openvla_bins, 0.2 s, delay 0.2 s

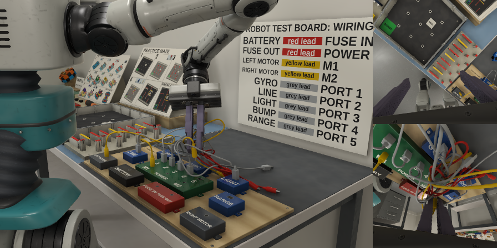R 19 54 805, -3 88 -48, 99 -5 -15, 10. L -348 -256 1137, 0 97 25, 100 1 -4, 128. Base. Camera 364, 0 -97 -25

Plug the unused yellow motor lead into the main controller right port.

127 136 130 128 127 129 0 128 128 128 128 128 128 255 128 128 128
